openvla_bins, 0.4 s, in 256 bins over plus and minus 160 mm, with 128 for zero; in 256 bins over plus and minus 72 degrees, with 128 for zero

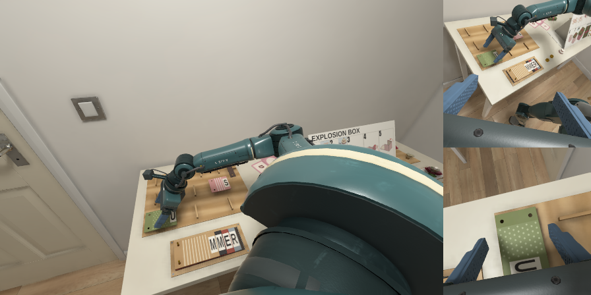R -214 219 581, -51 78 36, -27 -55 79, 88. L -280 153 188, 46 13 88, 87 16 -47, 110. Base. Camera 570, 0 -82 -57

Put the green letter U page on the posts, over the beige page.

127 145 140 128 128 129 204 128 128 128 128 128 128 255 128 128 128
